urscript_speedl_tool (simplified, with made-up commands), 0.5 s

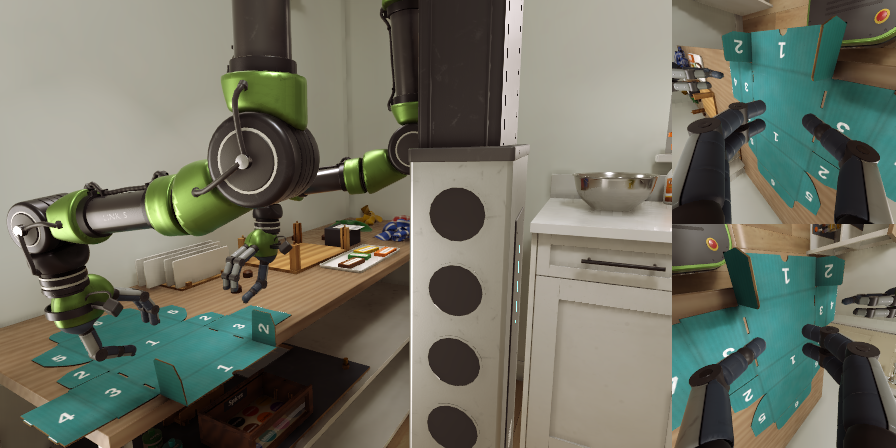R -218 299 862, -37 71 -60, -38 -70 -60, 40, tips 0 -29 145, 12 28 147, -12 28 147. L -346 301 663, 37 71 59, -38 70 -61, 40, tips 0 29 145, 12 -28 147, -12 -28 147. Base. Camera 407, -1 18 98, 100 3 0

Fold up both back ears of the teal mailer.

right: speedl(in_tool([-0.150, -0.159, -0.053, 0.08, 0.01, 0.01]), a=5)
right: rq_move(174)
right: set_thumb([0.000, 0.000, 0.000])
right: set_index([0.000, 0.000, 0.000])
right: set_middle([0.000, 0.000, 0.000])
left: speedl(in_tool([-0.185, 0.122, 0.010, -0.10, 0.01, 0.00]), a=5)
left: rq_move(174)
left: set_thumb([0.000, 0.000, 0.000])
left: set_index([0.000, 0.000, 0.000])
left: set_middle([0.000, 0.000, 0.000])
set_base([0.000, 0.000, 0.000])
